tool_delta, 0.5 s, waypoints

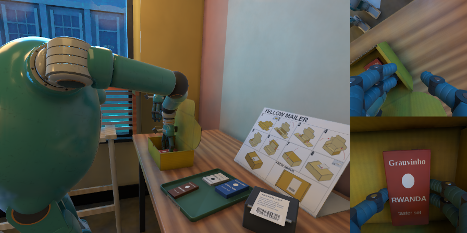R -26 381 968, 0 100 0, -34 0 94, 53, tips 0 -35 146, 12 35 147, -12 35 147. L -85 229 1076, 0 100 1, 28 -1 96, 34, tips 0 26 145, 12 -25 146, -12 -25 146. Base. Camera 401, 1 20 98, 100 -3 0

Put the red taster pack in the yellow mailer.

R500499501500500500508t500495500i500504500m500504500 L500500501500499500501t500500500i500499500m500499500 B500500500
